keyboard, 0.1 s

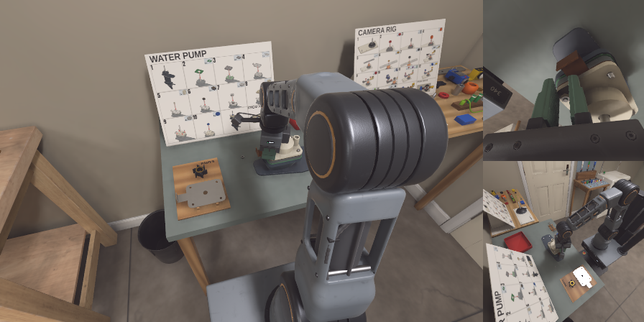R 81 494 469, 0 100 0, 16 0 99, 16. Base. Head -14 49. Camera 590, 0 75 66, 100 0 0

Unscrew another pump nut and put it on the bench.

> x16
